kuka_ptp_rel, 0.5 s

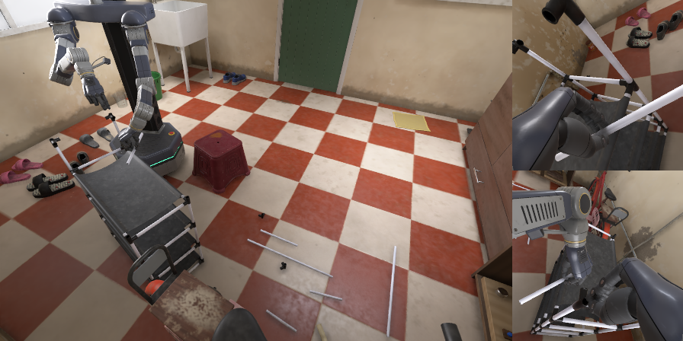R joints -21 66 -41 63 30 -80 23, 528 206 804, -3 6 -100, 79 61 1, 0, tips 15 41 124, 23 49 125, 6 50 125, -10 41 59, -21 40 54. L joints 23 55 -1 34 37 -94 -98, 587 306 615, 0 1 -100, -23 97 1, 7, tips 15 -33 125, 24 -54 126, 6 -55 125, -10 -43 56, -22 -41 51. Torso joints 379. Base. Camera 1538 1025 1392, -74 -7 -67, -11 99 1

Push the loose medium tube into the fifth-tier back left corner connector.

R: PTP_REL {A1 -1.60, A2 1.26, A3 -1.05, A4 -1.92, A5 -0.81, A6 -0.21, A7 -0.86}
R: SET_ring({ring_x 0.1, ring_y 0.5, ring_z 1.2})
L: GRIP(0.0)
